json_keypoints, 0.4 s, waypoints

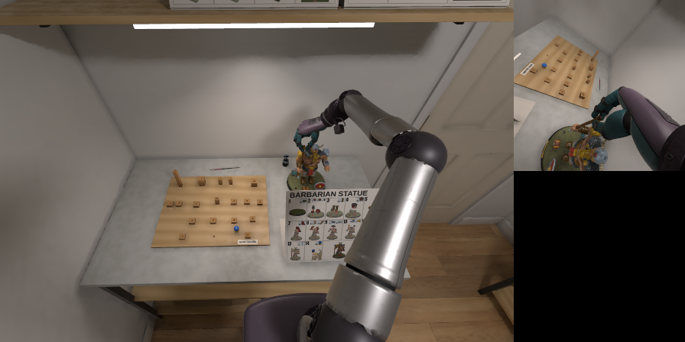R 681 -57 289, 0 0 -100, 24 97 0, 3, tips 14 38 124, 24 54 125, 6 58 125, -10 43 56, -22 42 51. Base. Camera 22 150 900, 66 -2 -75, -3 -100 0
{"arm": {"points": [681.0, -56.9, 408.9, 678.0, -67.7, 288.9, 683.6, -45.4, 288.9], "thumb": [14.1, 37.7, 124.1], "index": [24.1, 53.8, 124.8], "middle": [5.9, 57.6, 125.1], "ring": [-9.9, 42.9, 55.5], "little": [-22.0, 42.2, 50.6]}, "base": [0.0, 0.0, 0.000]}

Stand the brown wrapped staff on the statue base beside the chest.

{"arm": {"points": [681.5, -56.9, 360.0, 678.9, -66.2, 240.0, 683.8, -46.8, 240.0], "thumb": [15.4, 48.8, 120.3], "index": [22.6, 48.3, 122.5], "middle": [5.7, 50.9, 122.3], "ring": [-10.0, 43.1, 55.2], "little": [-21.6, 42.2, 50.8]}}
